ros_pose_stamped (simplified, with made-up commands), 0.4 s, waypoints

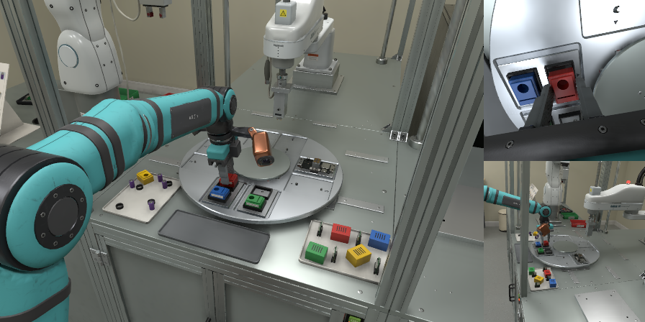R 774 -265 72, 6 -10 -99, 95 -31 8, 33. Base. Camera -47 -308 647, 84 0 -54, 0 -100 0
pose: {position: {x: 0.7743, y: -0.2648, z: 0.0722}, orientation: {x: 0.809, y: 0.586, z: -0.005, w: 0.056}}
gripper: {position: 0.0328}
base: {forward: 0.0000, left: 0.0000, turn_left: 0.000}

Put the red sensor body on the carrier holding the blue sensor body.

pose: {position: {x: 0.7753, y: -0.2651, z: 0.0688}, orientation: {x: 0.810, y: 0.584, z: -0.004, w: 0.051}}
gripper: {position: 0.0218}
